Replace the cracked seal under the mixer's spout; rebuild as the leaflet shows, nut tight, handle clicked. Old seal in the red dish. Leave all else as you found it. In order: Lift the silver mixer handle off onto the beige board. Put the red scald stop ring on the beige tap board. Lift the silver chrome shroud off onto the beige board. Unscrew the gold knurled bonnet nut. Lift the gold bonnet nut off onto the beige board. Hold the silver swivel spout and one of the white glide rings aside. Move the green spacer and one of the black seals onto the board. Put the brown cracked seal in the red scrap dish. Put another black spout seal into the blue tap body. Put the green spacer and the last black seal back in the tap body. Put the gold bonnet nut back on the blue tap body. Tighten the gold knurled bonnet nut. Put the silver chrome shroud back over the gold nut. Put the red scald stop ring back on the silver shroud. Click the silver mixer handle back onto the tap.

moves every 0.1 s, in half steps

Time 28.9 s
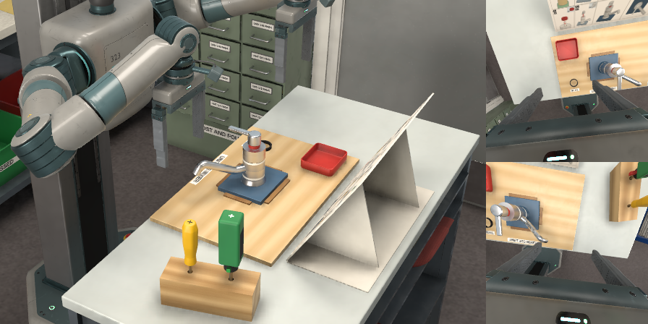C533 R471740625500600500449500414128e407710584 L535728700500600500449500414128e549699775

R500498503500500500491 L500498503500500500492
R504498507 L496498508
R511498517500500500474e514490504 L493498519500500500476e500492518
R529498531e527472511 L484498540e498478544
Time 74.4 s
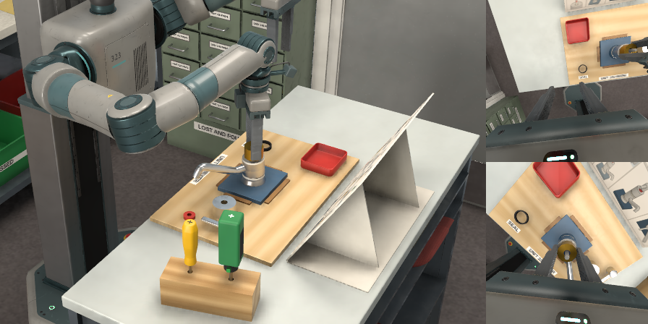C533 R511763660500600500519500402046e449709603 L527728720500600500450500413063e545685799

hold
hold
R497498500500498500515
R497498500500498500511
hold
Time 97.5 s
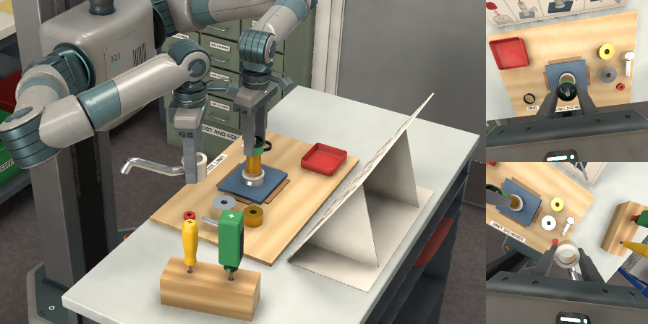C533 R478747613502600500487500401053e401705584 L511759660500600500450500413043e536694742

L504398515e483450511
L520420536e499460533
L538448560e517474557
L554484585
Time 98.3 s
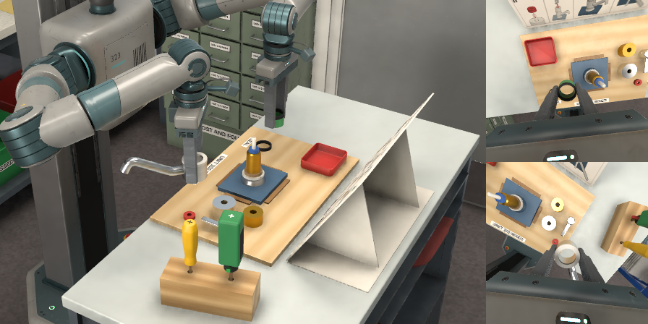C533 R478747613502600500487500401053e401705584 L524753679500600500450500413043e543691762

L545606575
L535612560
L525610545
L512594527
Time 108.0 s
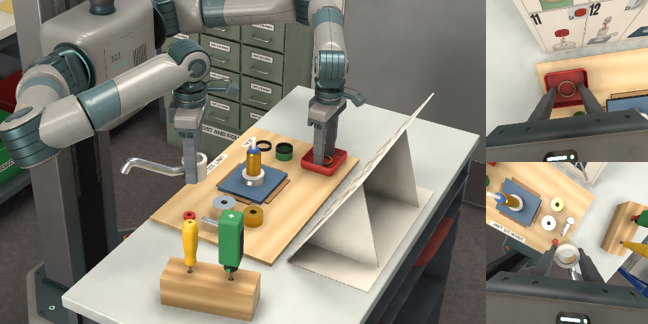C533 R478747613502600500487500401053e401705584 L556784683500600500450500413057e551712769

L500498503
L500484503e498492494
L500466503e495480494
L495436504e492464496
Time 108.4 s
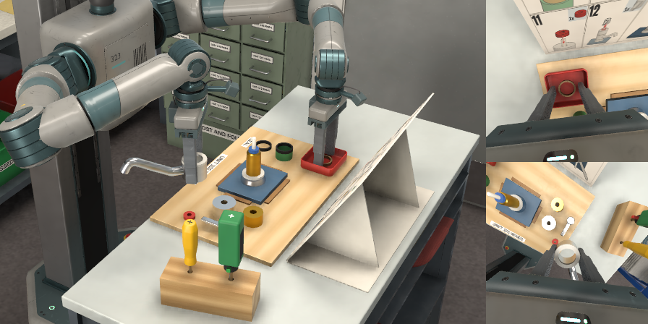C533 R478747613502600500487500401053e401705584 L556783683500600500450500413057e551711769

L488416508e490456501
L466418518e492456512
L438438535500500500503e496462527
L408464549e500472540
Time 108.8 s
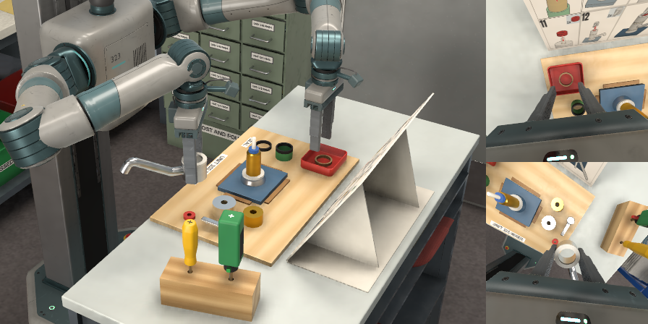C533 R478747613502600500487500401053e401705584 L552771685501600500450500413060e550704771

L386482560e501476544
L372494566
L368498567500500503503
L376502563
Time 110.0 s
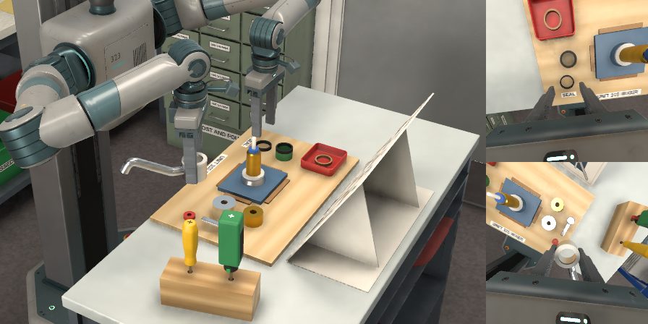C533 R478747613502600500487500401053e401705584 L518772702500600500450500413063e550699781

hold
hold
L500512503
L500526503
L500546503
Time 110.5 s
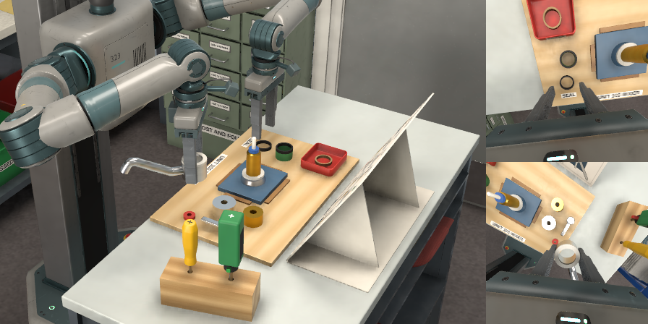C533 R478747613502600500487500401053e401705584 L518775702500600500450500413063e550700781

L500558503
L498560501
L498550501
L497532503
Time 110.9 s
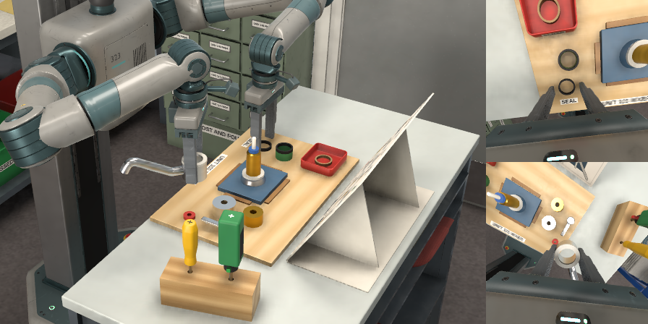C533 R478747613502600500487500401053e401705584 L518784702500600500450500413063e552706779

hold
hold
L500500503500500500460
L500500503500500500460
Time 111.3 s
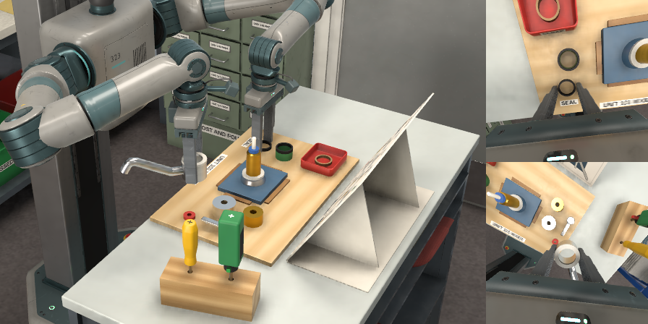C533 R478747613502600500487500401053e401705584 L518785702500600500450500413048e552707779

L500498503500500500460
L500498503500500500490
L500496503500500500490
L500488503500500500490
L500472503
L500444503e492466506
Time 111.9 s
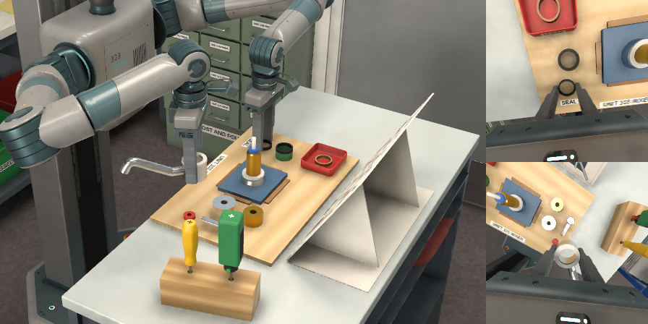C533 R478747613502600500487500401053e401705584 L518784702500600500450500413043e552706779

L500414503e488452508
L498390501e484440509
L497376500e480434507
L495374488e476434494
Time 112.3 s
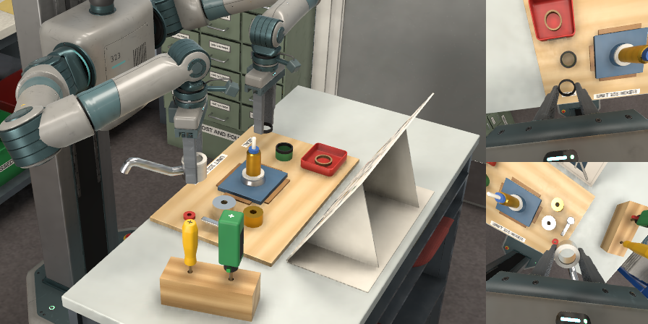C533 R478747613502600500487500401053e401705584 L518769702500600500450500413043e549697781

L493380470e472436474
L487400438500500500500e471448441
L483422409e469460411
L479442389e465470391
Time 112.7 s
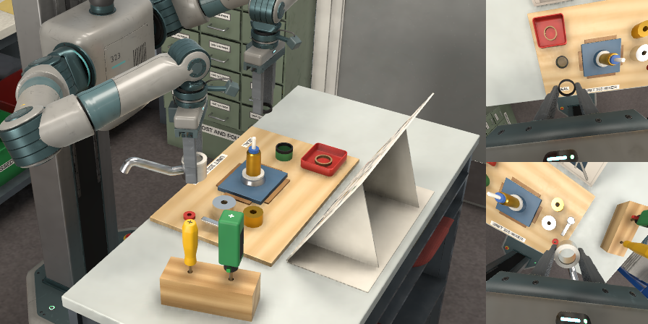C533 R478747613502600500487500401053e401705584 L517752694500600500450500413043e545688774

L479458379e461480383
L478470375e458488379
L478480378e455496381
L480492386
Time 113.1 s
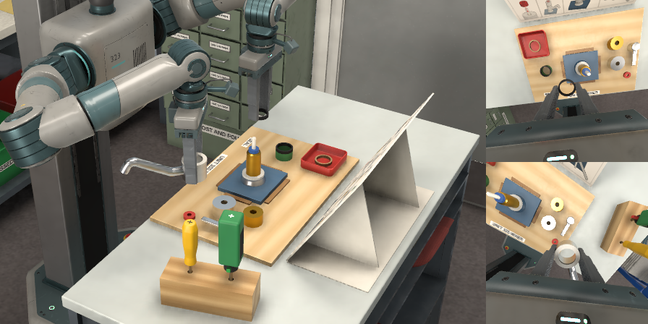C533 R478747613502600500487500401053e401705584 L514746674499600501450501413043e538685755

L483504402
L488516434
L492524462
L498520486
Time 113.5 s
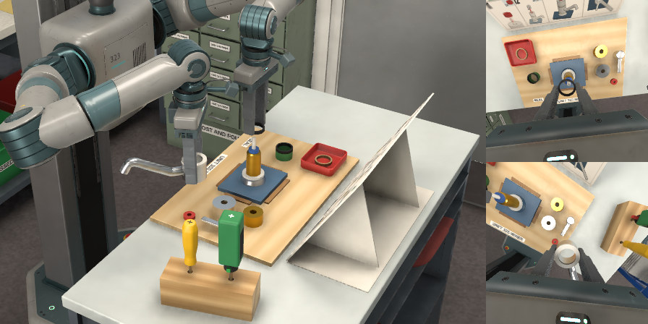C533 R478747612502600500487500401053e402705584 L511748661500600501450501413043e533687743

hold
hold
hold
hold
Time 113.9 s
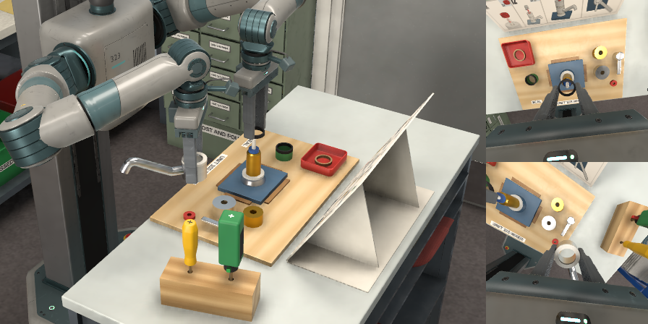C533 R478747613502600500487500401053e401705584 L511749660500600500450500413043e533687742

hold
L498498504
L498502504
L495510504
L495526504
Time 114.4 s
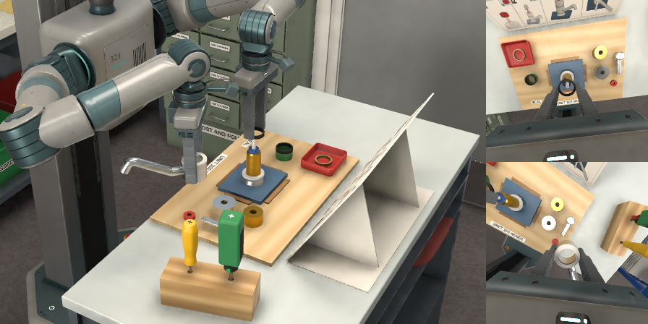C533 R478747613502600500487500401053e401705584 L511750660500600500450500413043e533688742

L497544503
L498556504
L500556503
L500550503
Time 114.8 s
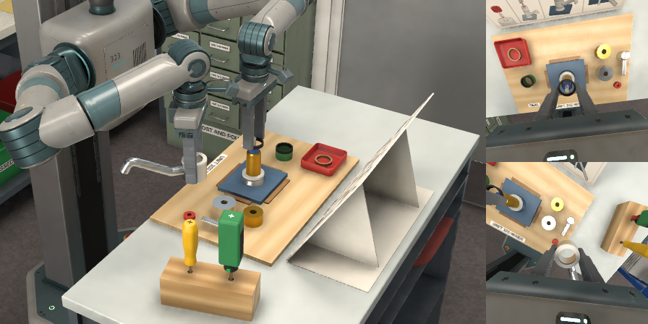C533 R478747613502600500487500401053e401705584 L511758660500600500450500413043e535692742

L498542504e507522496
L498544504e506522495
L498554504e508528494
L500562503e509536492
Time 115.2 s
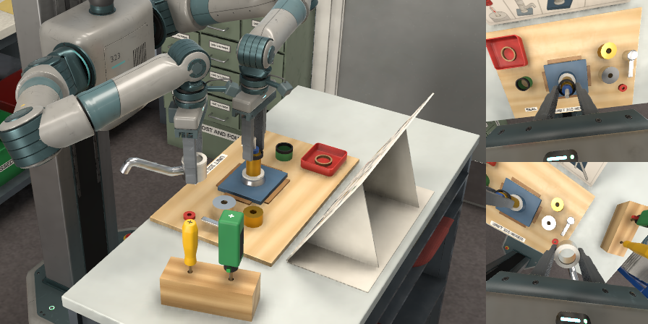C533 R478747613502600500487500401053e401705584 L511765660500600500450500413043e536695741

L500564503
L500554503
L498540501
L500526503
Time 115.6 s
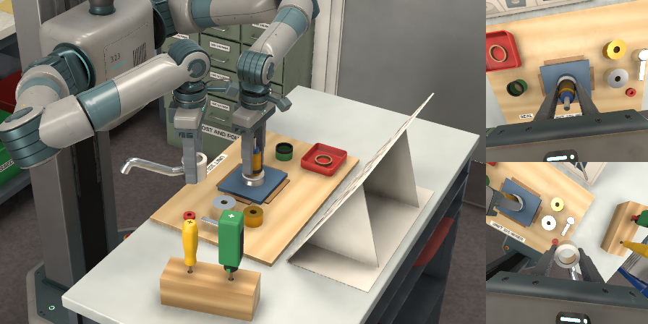C533 R478747613502600500487500401053e401705584 L511775660500600500450500413043e538700741

hold
hold
hold
hold
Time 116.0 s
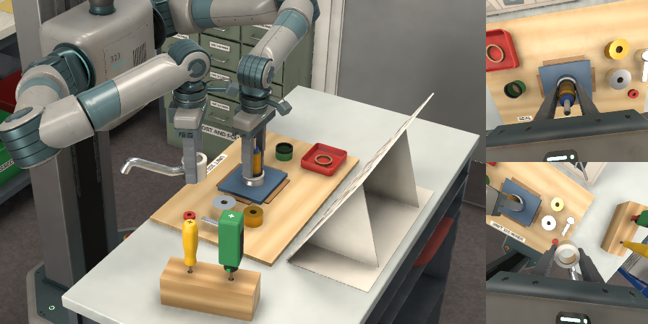C533 R478747613502600500487500401053e401705584 L511777660500600500450500413043e538701741

L500498503500500500515
hold
hold
hold
L497496503
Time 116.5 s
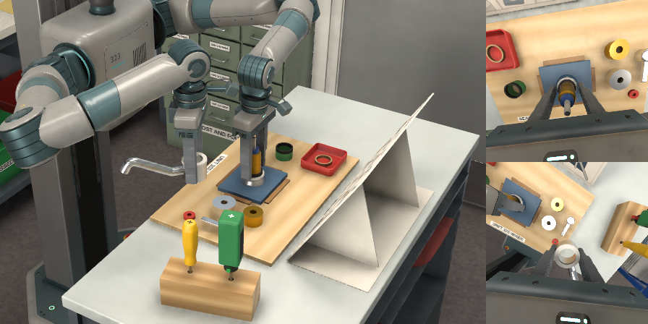C533 R478747613502600500487500401053e401705584 L511777660500600500450500413058e538701741

L497486503
L497470503
L500442503
L500418503
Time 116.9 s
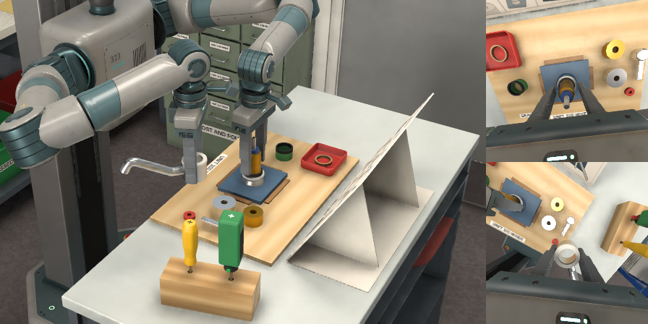C533 R478747613502600500487500401053e401705584 L511772660500600500450500413058e538700741

L503400503
L500392503
L500392503e477444504
L501396507
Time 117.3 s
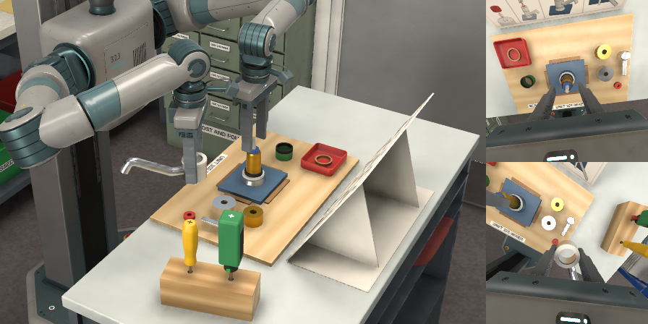C533 R478747613502600500487500401053e401705584 L511757660500600500450500413058e535692742

L511416522
L525440542
L544470570
L560494593500500500503
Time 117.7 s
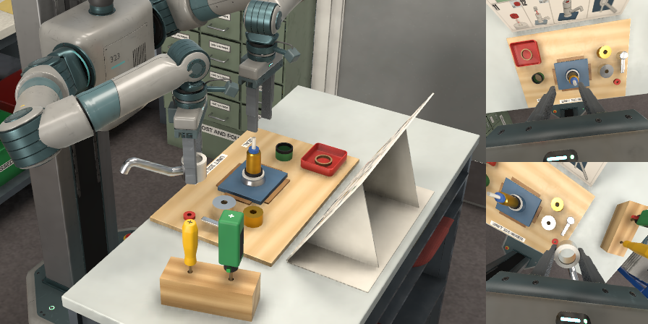C533 R478747613502600500487500401053e401705584 L515746666500600500450500413058e535686747

L567522603
L566546606500500500503e551530604
L563568599
L555584590
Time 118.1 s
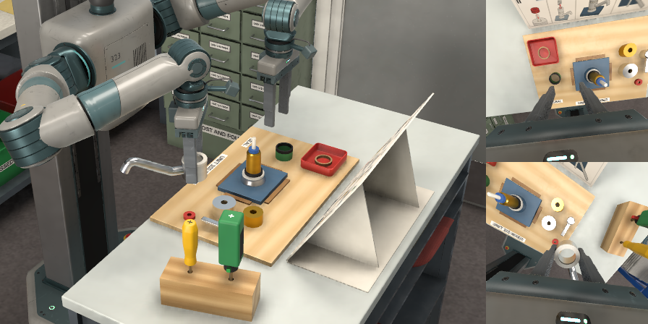C533 R478747613502600500487500401053e401705584 L526753682500600500450500413063e543690764

L542598572
L530602551
L516588531
L507566515
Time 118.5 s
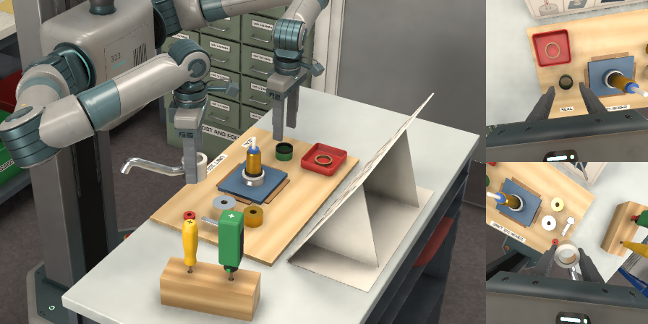C533 R478747613502600500487500401053e401705584 L531769690500600500450500413063e549699773

L501538507
hold
L500504503
hold
hold
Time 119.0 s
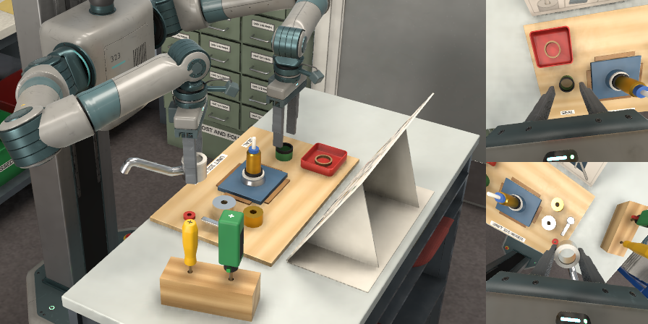C533 R478747613502600500487500401053e401705584 L531772690500600500450500413063e550702773

L500510503
L498524504e503512497
L498544504e506522498
L498556504e507530496
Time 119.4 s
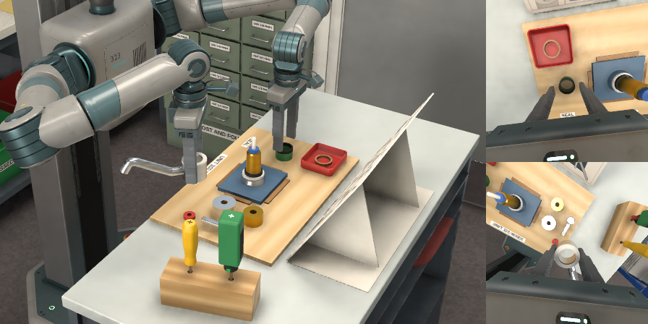C533 R478747613502600500487500401053e401705584 L531777690500600500450500413063e550703773

L498556504e507532496
L498546504
L498530504
hold
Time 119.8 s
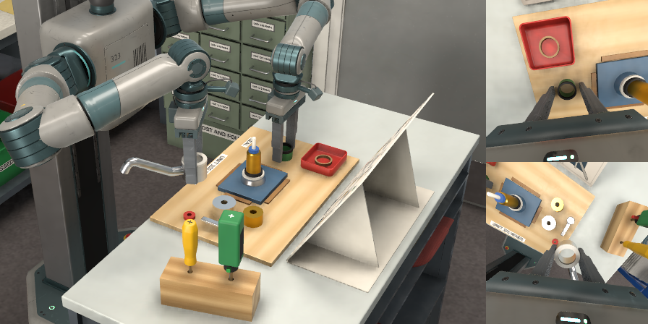C533 R478747613502600500487500401053e401705584 L531784691500600500450500413063e551707773

hold
L498500501500500500460
L498498501500500500460
L500498503500500500460
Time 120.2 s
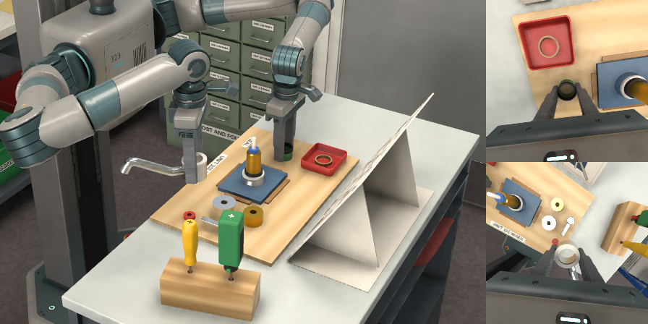C533 R478747613502600500487500401053e401705584 L531785690500600500450500413043e551708773

L500498503498500501490
L500496503498500501490
L500484503500500500490
L500468503
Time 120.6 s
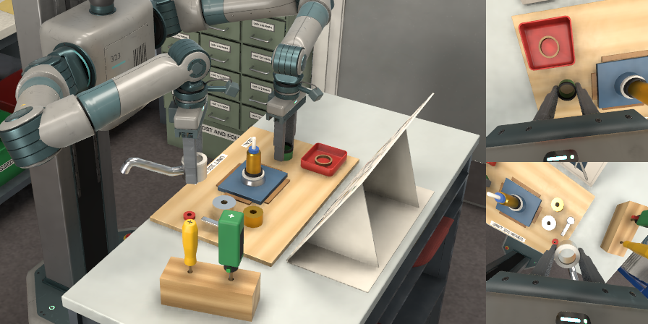C533 R478747613502600500487500401053e401705584 L531784691500600500450500413043e551708773

L498436501
L498408501
L497382503e483438504
L496368498e479430500
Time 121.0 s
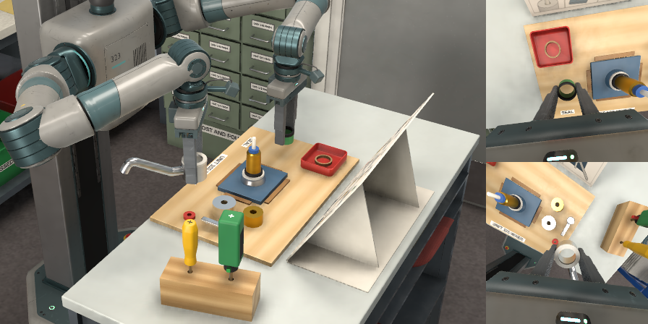C533 R478747613502600500487500401053e401705584 L531770690500600500450500413043e550701774

L487366485e473430484
L472374464e468434459
L454398437500500500500e462444427
L439422413e455454404
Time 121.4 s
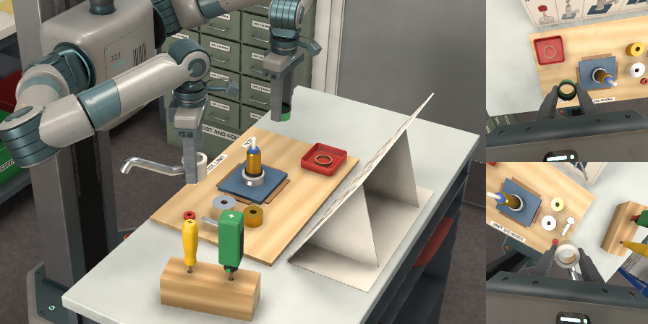C533 R478747613502600500487500401053e401705584 L528752686500600500450500413043e545690769

L429448398
L427466392
L429482398
L438498411
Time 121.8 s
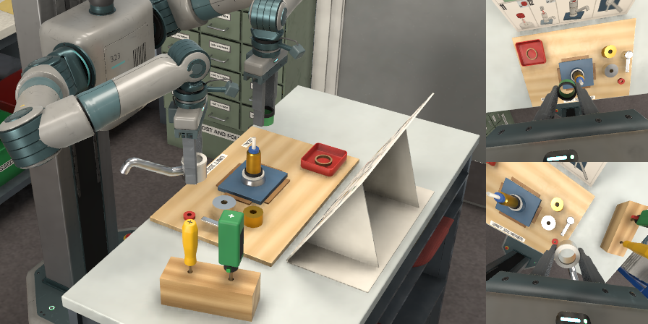C533 R478747612502600500487500401053e401705584 L516745667500600501450501413043e537686751

L455512438
L475522464
L488520486
L495512497
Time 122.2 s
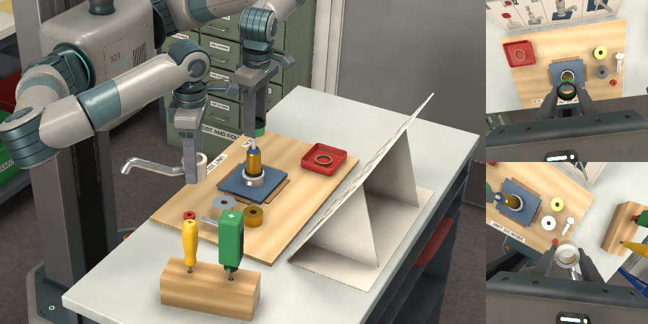C533 R478747613502600500487500401053e402705584 L511748660500600500450500413043e533687742

hold
hold
hold
hold
hold
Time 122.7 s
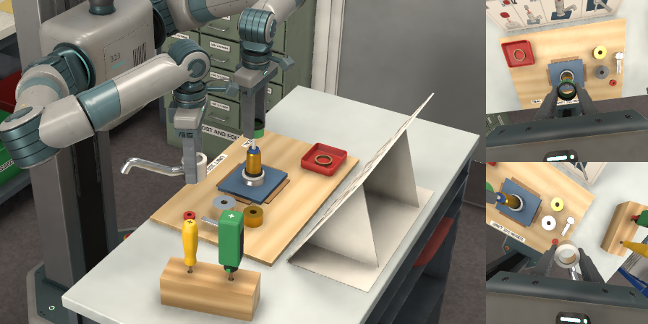C533 R478747613502600500487500401053e401705584 L511749660500600500450500413043e533687742

L498508504
L498522504e503508497
L498544504
L500560503
